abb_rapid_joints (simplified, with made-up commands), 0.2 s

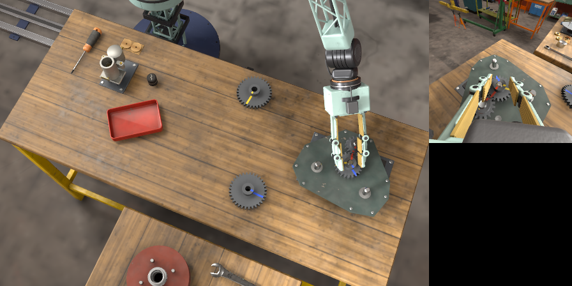R joints 22 60 90 65 -30 -36, 968 -538 97, 41 -65 -64, -85 -53 0, 55. Torso joints 258. Camera 841 -1157 1604, -18 32 -93, 92 39 -5
MoveAbsJ [21.6,59.6,89.9,65.2,-30.2,-36.4], v10, fine, tool0;
g_MoveTo 54.6;
Set_torso [257.6];

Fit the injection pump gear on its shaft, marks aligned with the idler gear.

MoveAbsJ [21.8,58.0,90.2,69.8,-30.6,-39.4], v150, fine, tool0;
